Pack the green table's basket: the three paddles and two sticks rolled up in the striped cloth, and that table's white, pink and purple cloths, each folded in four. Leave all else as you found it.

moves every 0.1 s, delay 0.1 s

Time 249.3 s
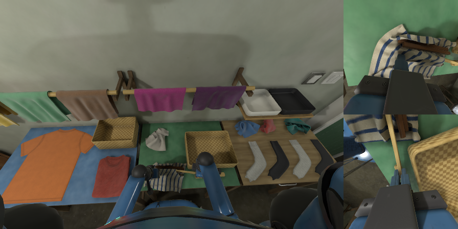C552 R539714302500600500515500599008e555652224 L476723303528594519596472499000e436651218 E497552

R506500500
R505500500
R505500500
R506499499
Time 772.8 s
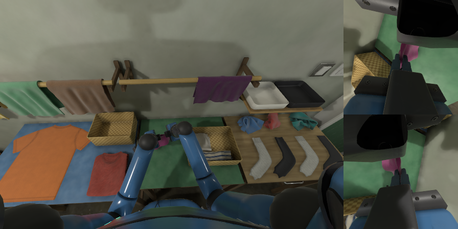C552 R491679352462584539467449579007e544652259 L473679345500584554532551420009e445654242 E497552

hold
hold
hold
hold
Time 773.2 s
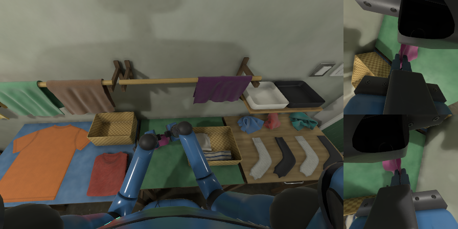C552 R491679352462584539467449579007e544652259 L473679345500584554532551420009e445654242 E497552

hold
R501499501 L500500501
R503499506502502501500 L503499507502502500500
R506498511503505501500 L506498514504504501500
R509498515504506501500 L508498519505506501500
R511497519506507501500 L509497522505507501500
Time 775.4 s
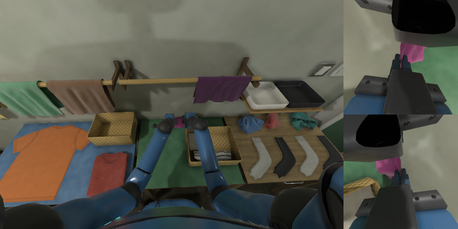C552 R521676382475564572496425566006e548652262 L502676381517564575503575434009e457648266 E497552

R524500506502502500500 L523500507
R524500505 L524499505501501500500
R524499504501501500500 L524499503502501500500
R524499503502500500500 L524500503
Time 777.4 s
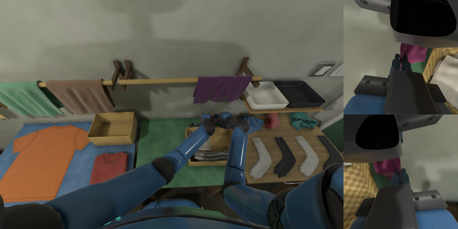C552 R576677384476559577498420560006e560650265 L557677383518559579502580440009e489627283 E497552

R510504485497500500500 L510503485496500500500
R506504481495500499500 L506504481494500500500
R504504477492500499500 L504505478492500500500
R504505475490500500500 L504505475490500499500
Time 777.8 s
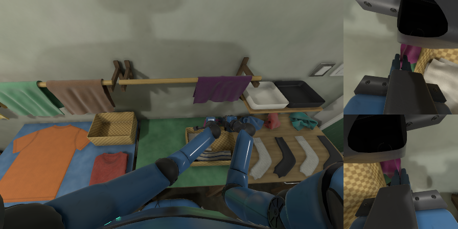C552 R581679377476563574498424564006e560651262 L562679377518563575502576435009e492627281 E497552

R504506475489500500500 L503505474489500499500
R502507476489500499500 L502507476490501500500
R501509479490500499500 L502509479491500500500
R501511482491500500500 L501511482491500500500
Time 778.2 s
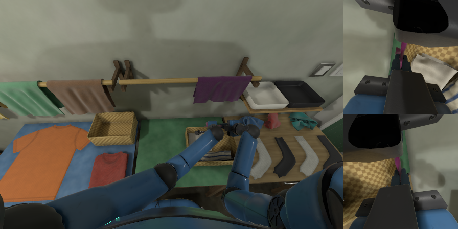C552 R582682366477574563497435576006e559652260 L563682366519574565502566425009e491630277 E497552

R501512483492500500500 L500513483492500499500
R501513484493500500500 L500513485493500499500
R501511487494500499500 L500512487494500500500
R500509491495500499500 L501509490495500500500
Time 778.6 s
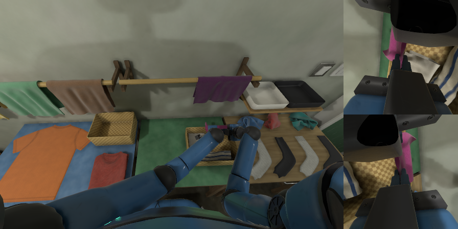C552 R583687359477581554498444583006e559652258 L563687358519581555503556417009e490631276 E497552

R500505495497500500500 L500504495497500500500
L500500499
hold
hold
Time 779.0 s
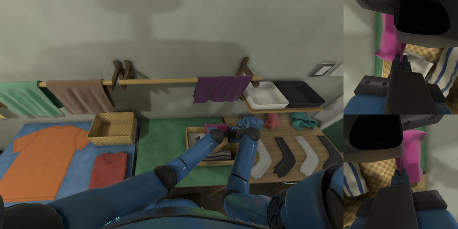C552 R583690356477584550497448586006e559652257 L564690355519584551503552414009e490631276 E497552

hold
hold
hold
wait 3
R500501497498500500500 L500502497498500500500
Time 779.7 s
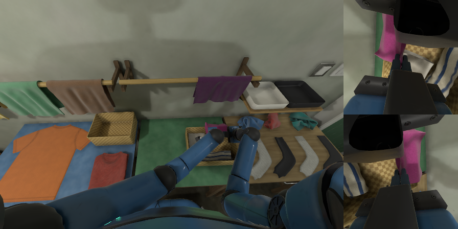C552 R583690356477584550497448586006e559652257 L564690355519584551503552414009e490631276 E497552

R500503494497500500500 L500503494497500500500
R500504492497500500500 L500504492496500500500
R500504491496500499500 L500505490496500499500
R500505491496500499500 L500505491496500499500
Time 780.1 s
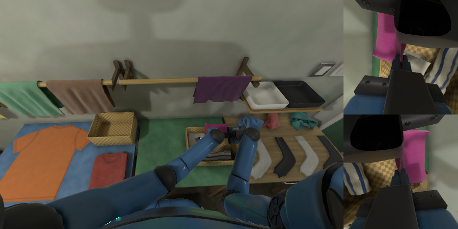C552 R583691354477585547497451587006e558652257 L564691353519586548503548412009e490631276 E497552

R500506492496500500500 L500506492496500500500
R501506493496500500500 L500507494497500500500
R501506495497500500500 L500506494497500500500
R500507495498500500500 L500507495497500500500
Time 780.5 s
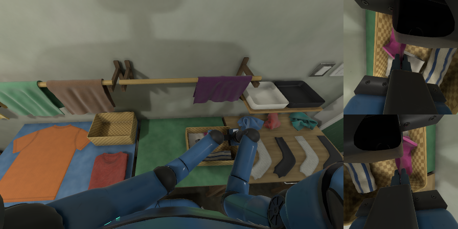C552 R583694350478588541497457590006e558652257 L564694350520588543503544410009e490632275 E497552

R500507495498500500500 L500507496498500500500
R500507496498500500500 L500507496498500500500
R500508496498500500500 L500507496498500500500
R500508496497500499500 L500508496498500500500
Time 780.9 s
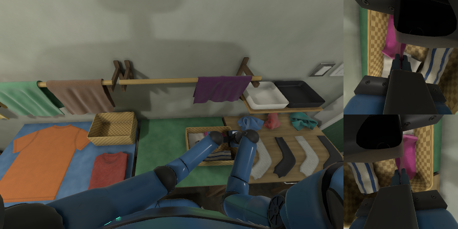C552 R583697349478589539497460592006e558652256 L564697348519590540503540408009e490631276 E497552

R500508496497500499500 L500509496497500500500
R500508497498500500500 L500508497
R500507498498500500500 L500506498498500500500
hold
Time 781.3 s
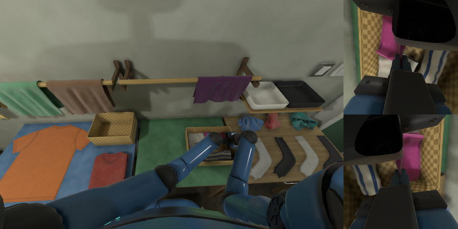C552 R583701347478591535497463593006e558652256 L564701346519591537503537407009e491630276 E497552

R500500499
L499500500
hold
hold
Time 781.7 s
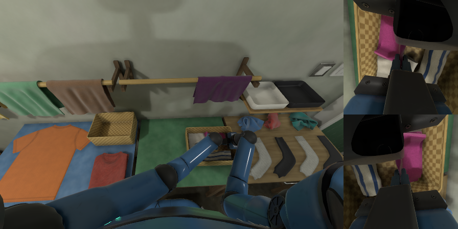C552 R583702347478591534497464593006e558652256 L564702346519591536503536407009e491630277 E497552

hold
R501503499 L501502498
R501505498500499501500 L501504497
R500503498
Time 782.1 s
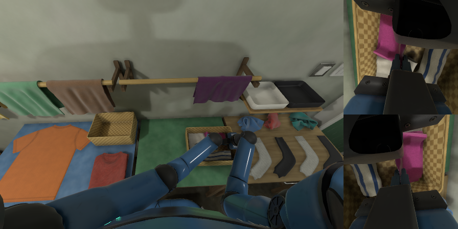C552 R583703346478591534497464593006e558652256 L564702345519591536503536407009e491630277 E497552

hold
hold
R500499501500500499506 L499500501500500499510
R499498502501501499516 L499499502500501499513
R499498503 L499499503
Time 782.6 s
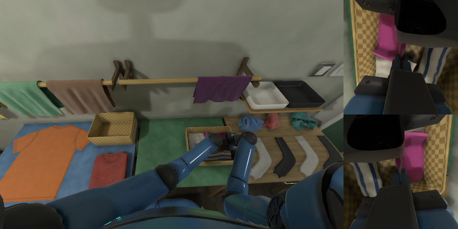C552 R583703346477591534496464593006e558652256 L564703345519591536503536407009e491630277 E497552

R500499502 L499499503
hold
hold
hold
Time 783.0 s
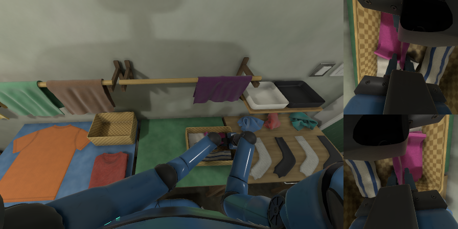C552 R583703347478591535497464593022e558652256 L564703347520591535503536407022e491630277 E497552

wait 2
R500497498498500500500 L500497497499499500500
R500494495496500500500 L501494494497499500500
R500493493495500500500 L501493492496500501500
R500493492494500500500 L501493492495500501500
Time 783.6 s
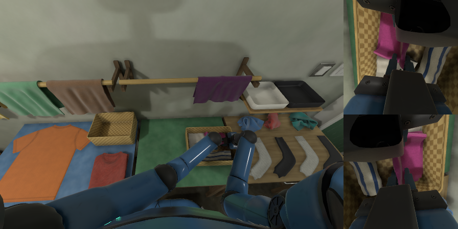C552 R583701346478592532497466594022e558652257 L564701345520592534504534406022e491630277 E497552

R500494492494500500500 L501494491494500500500
R501496491494500499500 L500496491494500499500
R500497490494499499500 L500497490494500500500
R500496491495499500500 L500496491495500500500
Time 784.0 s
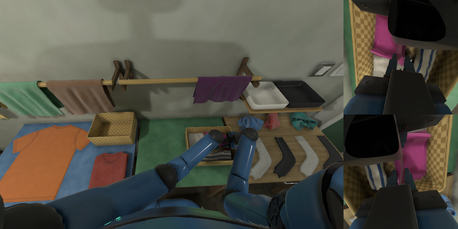C552 R583699342479595524497475597022e559652258 L564699341520595526504526403022e491630277 E497552

R500495491497500500500 L500494491497500500500
R499493492498500500500 L499494491498500500500
R498492493498500500500 L499492493
R498491495 L498490496499500500500
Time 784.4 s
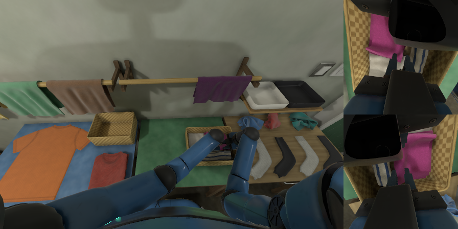C552 R583697338479596519496480598022e558652257 L564697337520596521504520402022e490631276 E497552

R498490498500500500500 L496490498500500500500
R498489501502500500500 L495490501502500500500
R498488503503500500500 L493489503503500500500
R498487503504500501500 L492487503504500500500
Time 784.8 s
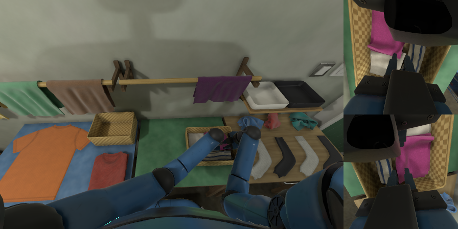C552 R582692337479596519496480598022e558652257 L562692336520596522503521402022e488633274 E497552

R498487504505500501500 L491487503505500501500
R498488504506500500503 L492487504505500501503
R497488504505500500500 L492489504505500500500
R498489504505500500500 L492490504505500500500
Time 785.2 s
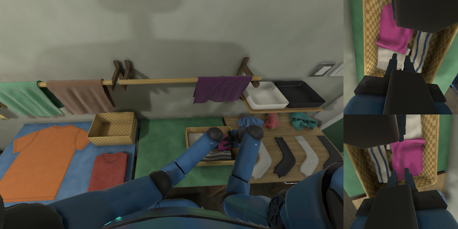C552 R581687339479594526496472596022e558653256 L559687338519594528503528404022e485636272 E497552

R498492503504500500500 L493491503504500500500
R499494502503500501500 L495494502503500500500
R499496502 L497497501
R500498501501500500500
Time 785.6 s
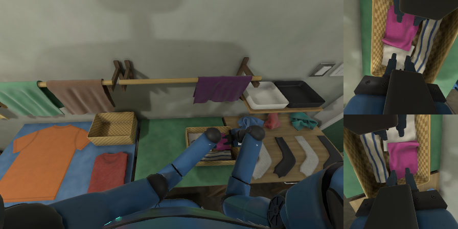C552 R581683341478592532497467594025e557653255 L556683340520592534503534406025e482639270 E497552

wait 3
L500499500
hold
hold
R500500500
R500494500502500499504 L497494501503499501504
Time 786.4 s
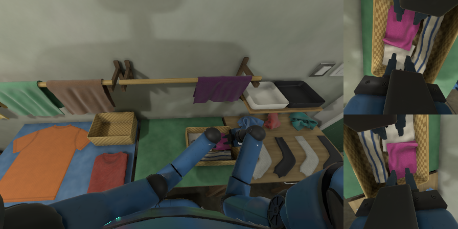C552 R581683341478592533497466594025e557653255 L556683340520592534503534406025e482639270 E497552

R501483501506501498500 L491483503506499503500
R501474502509502497510 L485474505509499504510
R501467503512502497500 L480467506512498505500
R501464503513502497505 L479464507512497505507
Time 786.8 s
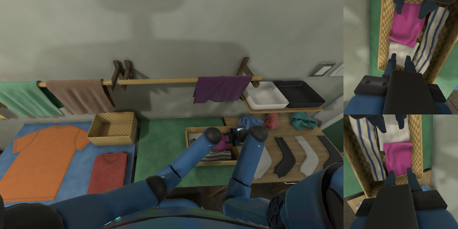C552 R581676341481590540497459591035e556653253 L552676341516589542503542409033e481640268 E497552

R501463504512502497500 L481463507512497505500
R502463506511503497503 L483462509512497505503
R502462508511503497500 L485461509511498504500
R501459511511502497503 L486459509510498504503
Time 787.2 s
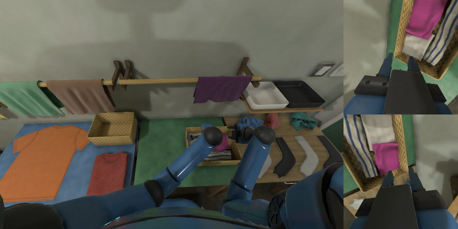C552 R582659343488581557498443582043e555653251 L543659345508581559503559419043e479642266 E497552

R500457513511502497500 L486457509510497504500
R500457514510503498500 L487457509510497504500
R500460513509503498500 L488460509509497503500
R501465512508502498504 L490465508507497503504
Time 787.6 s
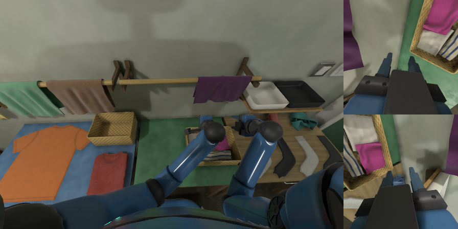C552 R582641349494572570498430572046e558653256 L537640349502571571502571429046e481640267 E497552

R501472510506501499500 L492472506506498502500
R500482507504501499500 L495482504504499501500
R500492503 L497492502502499501500
hold
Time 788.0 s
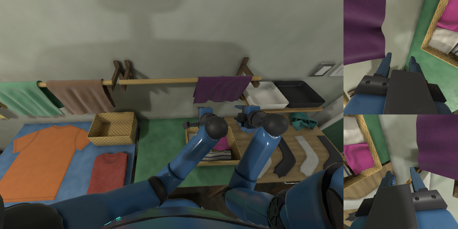C552 R582628353497565576498424565050e561651262 L534628351498564577502577436050e484639268 E497552

hold
hold
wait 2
R500496500e500497499 L500496500e500496500
R500490500e500490499 L500490500e500490500
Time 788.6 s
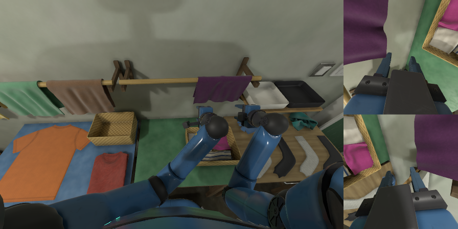C552 R582628353498565576498424565050e561651263 L533628351497564577502577436050e484638269 E497552

R500483499e500483499 L500483500e500483500
R499478499e500480500 L500478499e500480500
R499473499e502478504 L500473499e502478501
R500474500e502479504 L500475500e502478502
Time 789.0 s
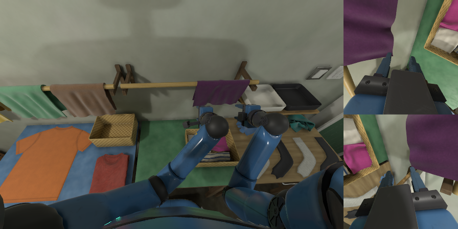C552 R582627353498565576498424564050e561651263 L533627351497564577502577436050e484638269 E497552

R500479500e501480501 L500479500e500480501
R500481500e500481499 L500481500e500481500
R500480500e500481499 L500480500e500481500
R500480500e500480499 L499480500e499480500
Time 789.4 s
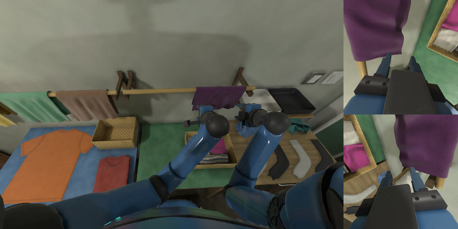C552 R582626353497565576498424565050e561651264 L534626351497564577502577436050e485638269 E497552

R500480500e500480499 L499480499e499480500
R500481500e499480499 L500481499e499480499
R500480500e500480499 L500480500e500480500
R500480500e500480499 L500480500e500480500
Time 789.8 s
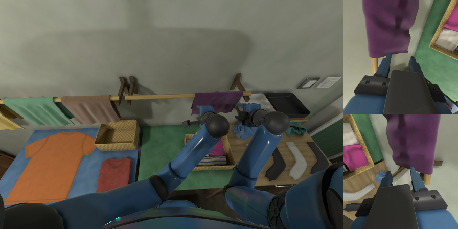C552 R582626353497565576498424565050e561651264 L534626351497564577502577436050e485638269 E497552

R500483500e498481496 L500484500e498481499
R500490499e497486494 L500491500e497487498
R499497499
hold
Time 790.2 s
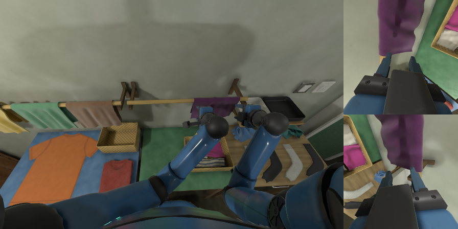C552 R582628353498565576498424565050e561651262 L533628351497564577502577436050e484638268 E497552

L500499500
hold
hold
R501491501 L500491501499500500500
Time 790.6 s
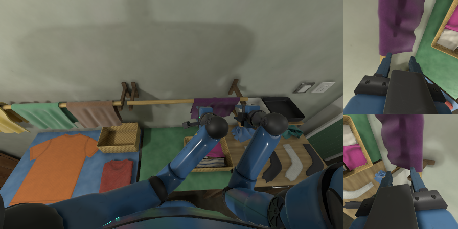C552 R582628353498565576498424565050e561651262 L533628351497564577502577436050e484638268 E497552

R501483502499500500504 L500483502498500500504
R501479504498500500500 L500479504498500499500
R501478505498500500506 L500478505497500499506
R501481506497500500500 L500481506497500500500
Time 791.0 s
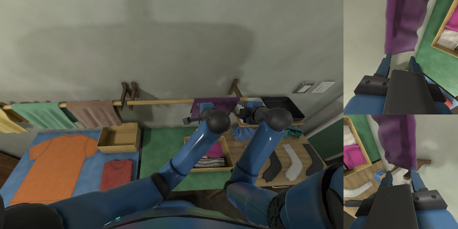C552 R583622354498566575498425566050e564649269 L534622353497565576503576435052e487635272 E497552

R500487508 L499487508497500500500
R499495513498500500500 L499495513497500500500
R498502519497500500500 L499502518498500500500
R498504521497500500500 L498505521498500500500
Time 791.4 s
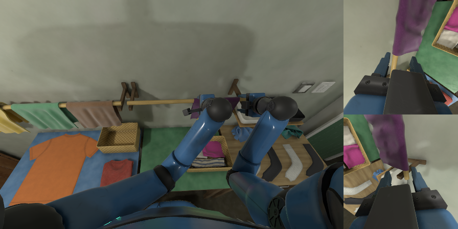C552 R583616358497568573498427568056e567645278 L533616357497569572503572431056e490631277 E497552

R499505520 L498506520
R500503512 L499503512
R500500503500500500500 L500500503
hold
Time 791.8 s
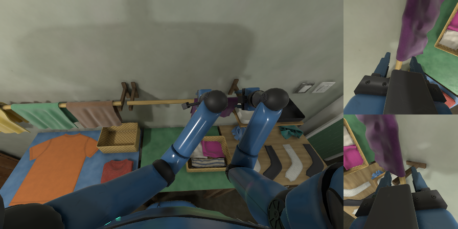C552 R583618366497570571498429570056e567643282 L533619364497571571503571429056e490628281 E497552

R500499498
hold
hold
R500504504 L501503503
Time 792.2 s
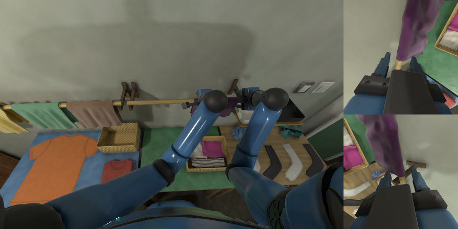C552 R583618366497570571498429570056e567643283 L533618365497570571503571430056e490628282 E497552

R500508507 L501505505499500500500
R500510507 L501505505
R500510506 L501504504
R500509506 L500504504
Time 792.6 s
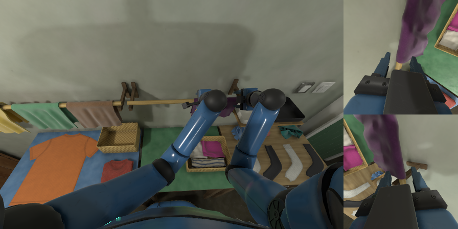C552 R583621368497570571498429570056e566643282 L534620366497571570503570429056e489628282 E497552

R500509507499500500497 L500505504500500500497
R500509507 L500505504
R500509506 L501504504
R500506503501500500489 L501504504
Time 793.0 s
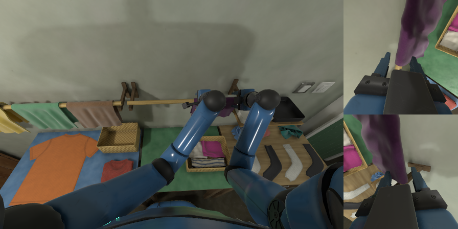C552 R583626372497571570498430571056e566644281 L534622368497571570503570429056e489628282 E497552

R500503500500500500480 L500503503500500499495
R500501498 L500502502
R500501497 L500502501
hold
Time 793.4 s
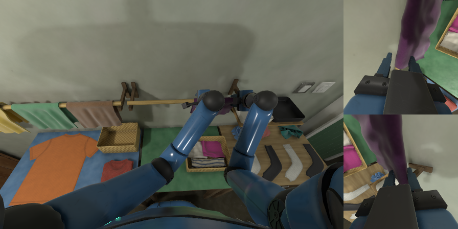C552 R583628372497571570498430571036e565644280 L534624369498571570503570429048e488628283 E497552

R500501498500500500500 L500500500
hold
hold
R500500497
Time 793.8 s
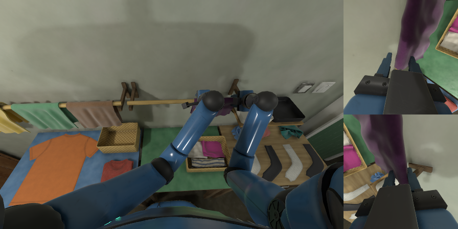C552 R583628372497571571497429571037e565645280 L534624370498571570503570429048e488628282 E497552

R500499496 L500500500500500501497
R500499496
R500499496 L500499499500500500495
R500498495 L500499499
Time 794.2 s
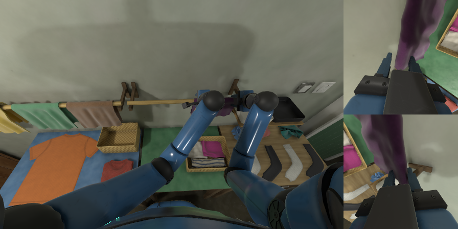C552 R583627372497571571497429571037e565645280 L534625370497571570503570429048e489628282 E497552

R500498495 L500500499
R501498495
R501498496500500500497 L500500500500500500494
R500498498
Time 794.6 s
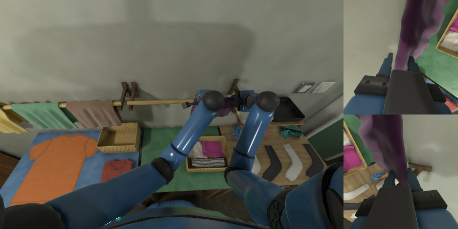C552 R583626371497571571497429570037e565645280 L534625370497571570503570429043e489628283 E497552

R500498500499500500494 L500499499500500500495
R500497502
R500497502
hold
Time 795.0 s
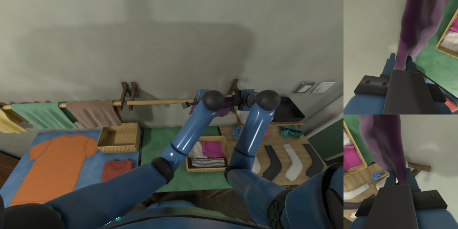C552 R583625371497571570497429571030e566644281 L534625370497571570503570429032e488628283 E497552

L500500500
hold
hold
hold
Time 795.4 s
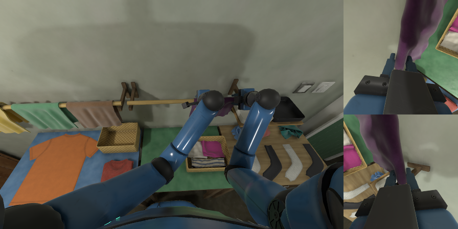C552 R583625372497571570497430571030e566644282 L534625370497571570503570429032e488628283 E497552

hold
hold
L499499500501500500500
R499500500
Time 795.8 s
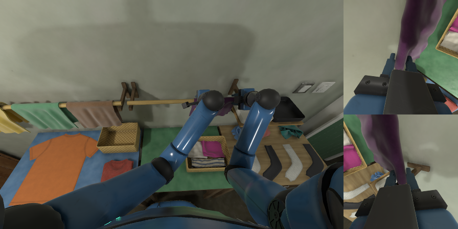C552 R583625372497571570497430571030e566644282 L534625370497571570503570429032e488628283 E497552

hold
hold
hold
hold
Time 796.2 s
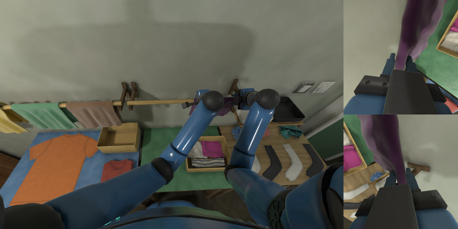C552 R583625372497571570497430571030e566644282 L534625370497571571503571429032e488628283 E497552

hold
R500500499
hold
hold
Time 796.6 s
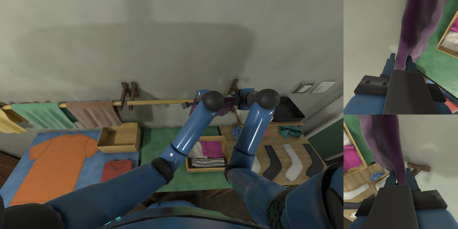C552 R583625372497571570497430571030e566644282 L534625370497571571503571429032e488628283 E497552

hold
R500499500500500500497 L500500500500500500497
hold
L500499500500500500497
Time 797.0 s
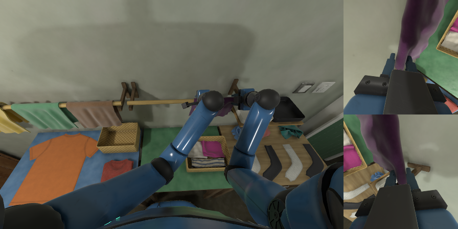C552 R583625372497571570497430571030e566644282 L534625370497571571503571429032e488628283 E497552

L500499500500500500497
L500500499500500500497
R500500499501500500497
L500499500500500500497
